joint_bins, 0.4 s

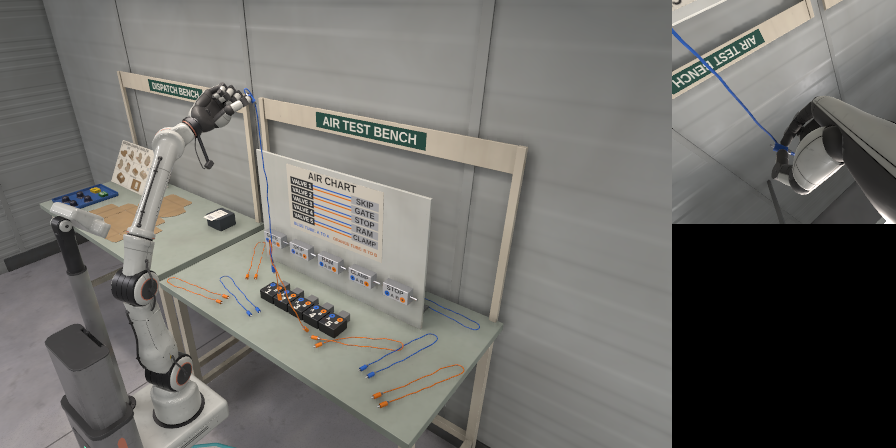R joints -17 -13 53 -49 38 -92, 506 -19 1759, 62 -63 47, 71 70 -1, 0, tips 26 51 155, 27 79 157, 9 65 89, -14 62 79, -31 60 72. Torso joints 379. Base. Camera -444 -1140 2063, 68 57 -46, 63 -77 -2

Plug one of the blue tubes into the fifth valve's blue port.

128 132 120 131 131 122 0 128 128 128 128 128 128 128 128 128 128 128 128 128 128 128 159 128 128 128
